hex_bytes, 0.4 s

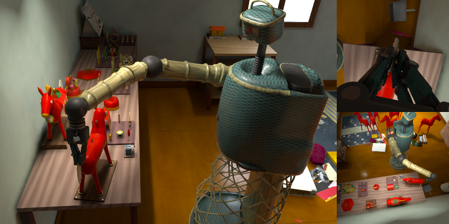R -339 867 951, -1 98 -19, -100 1 8, 9. Base. Camera 1153, 2 54 84, 100 -4 0

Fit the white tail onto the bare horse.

7C0802837800800800F12800800800
